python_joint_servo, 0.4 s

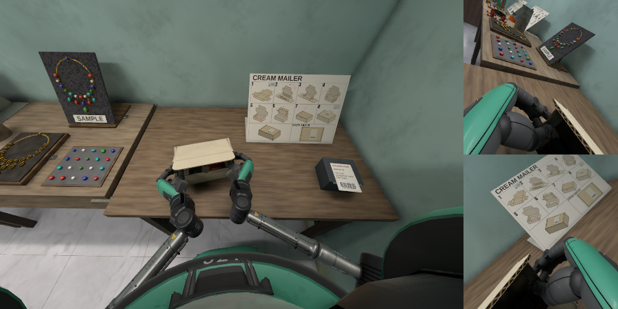R joints 4 24 -53 111 -58 -68 158, 452 -54 92, 82 44 -36, 48 -88 2, 4, tips 15 38 124, 24 58 126, 6 54 124, -10 43 57, -22 41 52. L joints -12 20 -39 117 -66 -72 158, 421 147 94, 91 -19 -37, -20 -98 -1, 2, tips 19 -37 124, 26 -57 127, 6 -52 124, -10 -43 57, -22 -41 52. Torso joints 303. Base. Head -7 49. Camera 105 -9 571, 60 -8 -79, -12 -99 1
right.servo_j([0.065, 0.417, -0.922, 1.935, -1.014, -1.180, 2.750])
right.gripper.move(0.004)
right.move_thumb(0.015, 0.038, 0.124)
right.move_index(0.024, 0.058, 0.126)
right.move_middle(0.006, 0.054, 0.124)
right.move_ring(-0.010, 0.043, 0.057)
right.move_little(-0.022, 0.041, 0.052)
left.servo_j([-0.206, 0.357, -0.683, 2.044, -1.160, -1.259, 2.766])
left.gripper.move(0.002)
left.move_thumb(0.019, -0.037, 0.124)
left.move_index(0.026, -0.057, 0.127)
left.move_middle(0.006, -0.052, 0.124)
left.move_ring(-0.010, -0.043, 0.057)
left.move_little(-0.022, -0.041, 0.052)
torso.move(0.303)
base.move(0.000, 0.000, 0.000)
head.move(-0.117, 0.850)

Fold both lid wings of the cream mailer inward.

right.servo_j([0.063, 0.420, -0.922, 1.943, -1.001, -1.179, 2.736])
right.gripper.move(0.015)
right.move_thumb(0.015, 0.031, 0.124)
right.move_index(0.023, 0.065, 0.126)
right.move_middle(0.006, 0.061, 0.124)
right.move_ring(-0.010, 0.042, 0.058)
right.move_little(-0.022, 0.040, 0.053)
left.servo_j([-0.208, 0.358, -0.685, 2.054, -1.152, -1.261, 2.747])
left.gripper.move(0.014)
left.move_thumb(0.018, -0.031, 0.124)
left.move_index(0.025, -0.064, 0.127)
left.move_middle(0.006, -0.060, 0.124)
left.move_ring(-0.010, -0.042, 0.058)
left.move_little(-0.021, -0.041, 0.052)
head.move(-0.118, 0.849)
